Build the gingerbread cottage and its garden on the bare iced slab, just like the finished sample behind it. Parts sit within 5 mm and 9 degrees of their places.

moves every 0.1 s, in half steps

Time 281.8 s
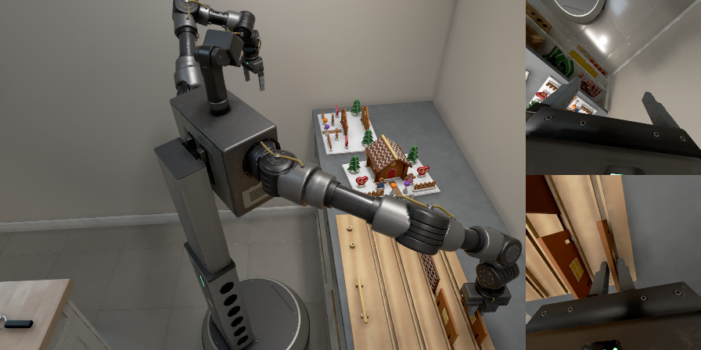C542 R629779388501600500600499496017e574679391 L470717642500600500444500583110e413623630

R498500501500500500494
hold
R500500500500500500497
hold
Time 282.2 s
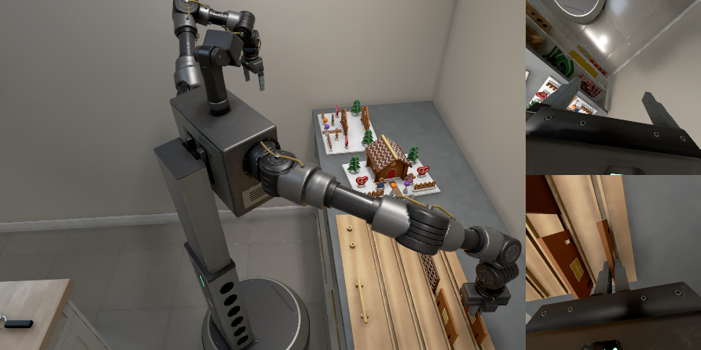C542 R629779389501600500600499496007e574679391 L470717642500600500444500583110e413623630

R500500500500500500497
hold
hold
hold
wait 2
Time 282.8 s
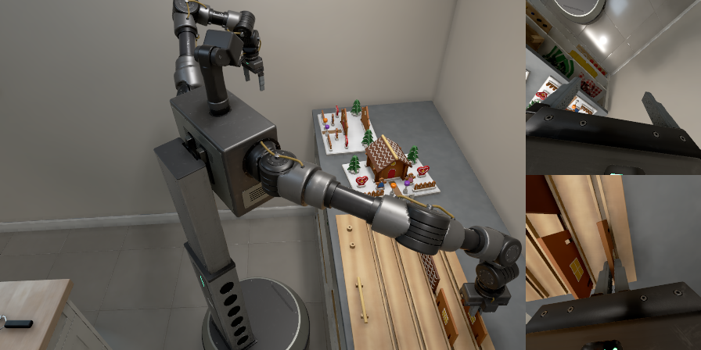C542 R629779389501600500600499496006e574679391 L470717642500600500444500583110e413623630

R500486500
R500470500
R500448500
R500434500
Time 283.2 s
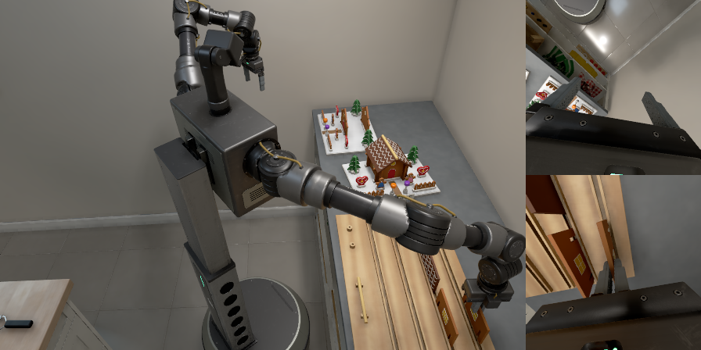C542 R629772388501600500600499496006e573676390 L470717642500600500444500583110e413623630

R498424501
R498424501
R498436501
R500456500
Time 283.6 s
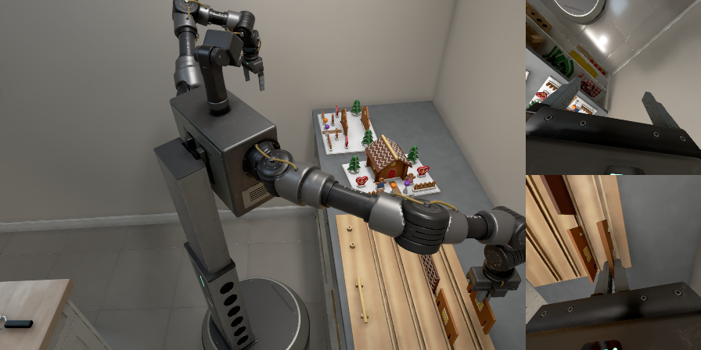C542 R629758389501600500600499496006e570670386 L470717642500600500444500583110e413623630

R500478500
hold
hold
hold
B500500503
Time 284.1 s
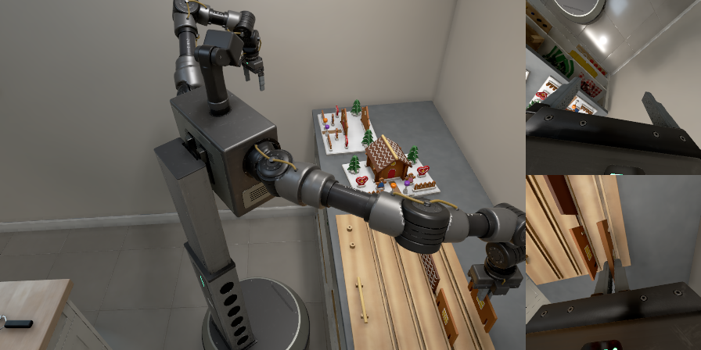C542 R629757389501600500600499496006e570669386 L470717642500600500444500583110e413623630

B500500512
B500500526
R500498504 L497500502 B500500541
B500500552
